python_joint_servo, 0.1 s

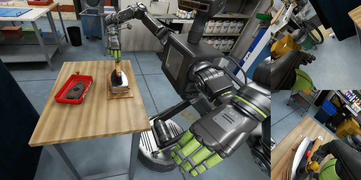R joints 132 53 -123 109 -39 59 130, 396 -153 1011, 0 0 -100, 2 100 0, 22, tips 15 28 124, 24 65 125, 6 65 125, -11 43 56, -22 42 51. L joints -25 77 85 120 87 -115 27, 270 479 1099, 1 0 -100, -97 -26 -1, 96, tips 15 12 123, 21 -106 124, 4 -106 125, -13 -107 122, -28 -104 102. Torso joints 337. Base. Camera 462 596 1406, -20 -73 -65, -98 20 6
right.servo_j([2.307, 0.926, -2.147, 1.900, -0.672, 1.024, 2.262])
right.gripper.move(0.022)
right.move_thumb(0.015, 0.028, 0.124)
right.move_index(0.024, 0.065, 0.125)
right.move_middle(0.006, 0.065, 0.125)
right.move_ring(-0.011, 0.043, 0.056)
right.move_little(-0.022, 0.042, 0.051)
left.servo_j([-0.437, 1.344, 1.476, 2.095, 1.512, -2.006, 0.466])
left.gripper.move(0.096)
left.move_thumb(0.015, 0.012, 0.123)
left.move_index(0.021, -0.106, 0.124)
left.move_middle(0.004, -0.106, 0.125)
left.move_ring(-0.013, -0.107, 0.122)
left.move_little(-0.028, -0.104, 0.102)
torso.move(0.337)
base.move(0.000, 0.000, 0.000)

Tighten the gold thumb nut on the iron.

right.servo_j([2.214, 0.883, -2.064, 1.806, -0.611, 1.173, 2.040])
right.gripper.move(0.031)
right.move_thumb(0.015, 0.023, 0.124)
right.move_index(0.024, 0.070, 0.125)
right.move_middle(0.006, 0.071, 0.125)
right.move_ring(-0.011, 0.042, 0.058)
right.move_little(-0.022, 0.041, 0.053)
